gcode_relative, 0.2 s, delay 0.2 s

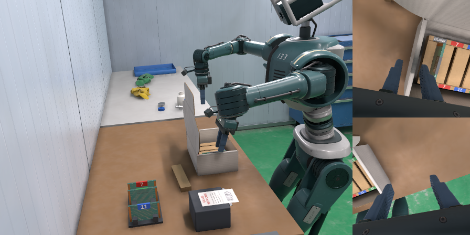R 401 -296 197, 0 1 -100, 0 -100 -1, 64. L 349 77 121, 25 5 -97, 18 -98 0, 30. Base. Camera 431 1281 687, 6 -94 -34, -100 -4 -6

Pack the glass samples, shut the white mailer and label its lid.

T2 G91 G1 X-2.9 Y45.9 Z2.5
